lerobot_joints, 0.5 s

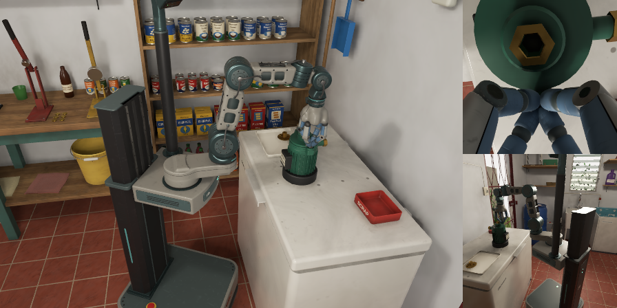R joints -30 7 4 97 2 78 43, 524 211 217, 1 0 -100, 93 -38 1, 3, tips 0 -13 156, 13 0 156, 0 9 156, -11 0 157. Torso joints 581. Base. Camera 589 -1018 927, -25 80 -54, 95 31 1
{"j1.pos": -29.7, "j2.pos": 7.1, "j3.pos": 4.3, "j4.pos": 97.4, "j5.pos": 1.7, "j6.pos": 77.9, "j7.pos": 43.1, "grip.pos": 2, "thumb_x.pos": 0.0, "thumb_y.pos": -12.6, "thumb_z.pos": 156.0, "index_x.pos": 13.1, "index_y.pos": 0.0, "index_z.pos": 156.5, "middle_x.pos": 0.0, "middle_y.pos": 9.2, "middle_z.pos": 156.2, "ring_x.pos": -10.9, "ring_y.pos": 0.0, "ring_z.pos": 156.9, "t1.pos": 580.9, "forward.pos": 0.0, "left.pos": 0.0, "turn_left.pos": 0.0}

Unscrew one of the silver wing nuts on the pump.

{"j1.pos": -29.1, "j2.pos": 6.2, "j3.pos": 4.6, "j4.pos": 96.7, "j5.pos": 0.3, "j6.pos": 78.6, "j7.pos": 39.4, "grip.pos": 7, "thumb_x.pos": 0.0, "thumb_y.pos": -17.6, "thumb_z.pos": 156.4, "index_x.pos": 18.4, "index_y.pos": 0.0, "index_z.pos": 156.9, "middle_x.pos": 0.0, "middle_y.pos": 14.4, "middle_z.pos": 156.5, "ring_x.pos": -16.0, "ring_y.pos": 0.0, "ring_z.pos": 157.4, "t1.pos": 580.9, "forward.pos": 0.0, "left.pos": 0.0, "turn_left.pos": 0.0}
